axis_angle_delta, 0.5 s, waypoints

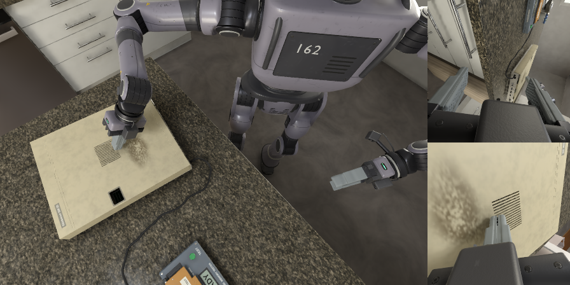R 376 -553 1004, 34 -44 -83, 50 -66 56, 0. L 433 86 1011, 30 -83 -47, 17 -44 88, 94. Camera 620 -257 1598, -42 -2 -91, -9 100 3

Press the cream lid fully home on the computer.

right position: -0.2 0.3 6.2; rotation: 0.22 -0.93 -0.29 0.1; gripper: 4.0
left position: 0.0 0.0 -0.1
